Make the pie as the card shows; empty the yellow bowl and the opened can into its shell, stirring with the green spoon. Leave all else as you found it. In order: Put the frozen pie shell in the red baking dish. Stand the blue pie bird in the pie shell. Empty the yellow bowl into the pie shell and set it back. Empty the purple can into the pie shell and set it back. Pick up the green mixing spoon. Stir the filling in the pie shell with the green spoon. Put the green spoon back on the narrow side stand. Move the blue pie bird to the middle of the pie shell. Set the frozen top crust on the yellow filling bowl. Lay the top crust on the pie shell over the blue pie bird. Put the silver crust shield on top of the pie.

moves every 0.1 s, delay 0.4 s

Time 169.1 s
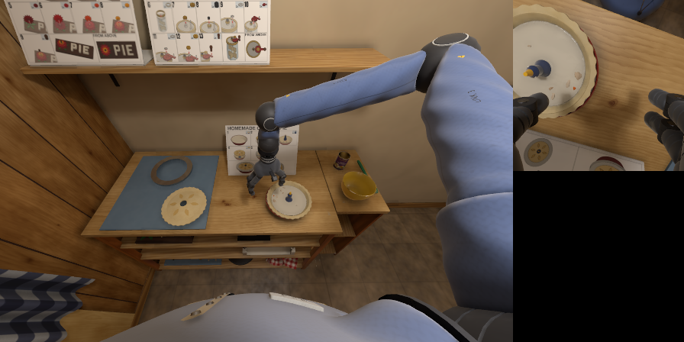C549 R507663369500600500407500463122t500425677i515570678m485569678e605534365 E500549

R468499495500472500500t500503500i500498500m500498500e471497507
R468499495500472501500t500500499i500501500m500501500e470494505
R467498495500472501500e472496505
R468498495501472500500e471498505
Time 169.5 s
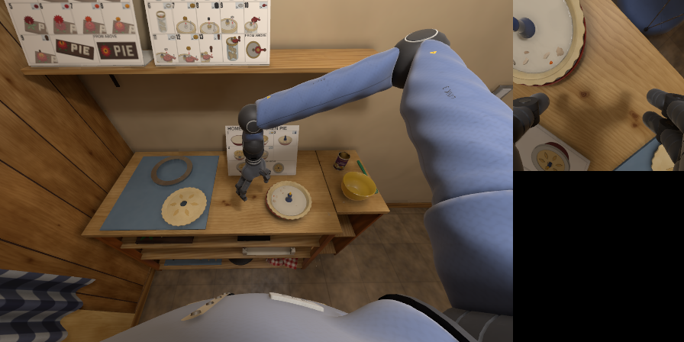C549 R493663367500600501430501428114t500430677i515567678m485567678e591534369 E500549

R468499495501472500500i500501500e469496504
R467500494500472500500e468496503
R467498495500472500500e469495502
R468498496501472500500e469494501
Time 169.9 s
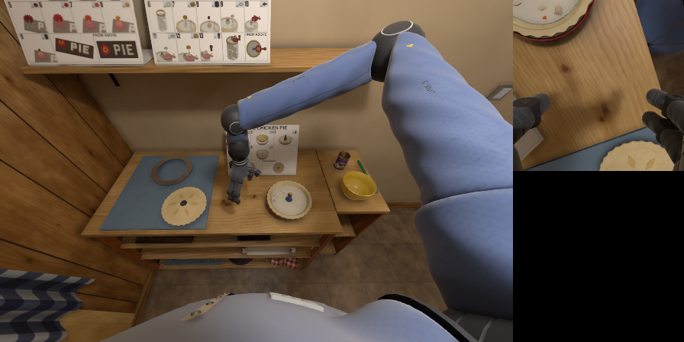C549 R480663365500600501466501406114t500431676i515568678m485567678e577531371 E500549

R468499495501472500500
R467499494500472501500
R467499494500472501500
R468499495501472500500
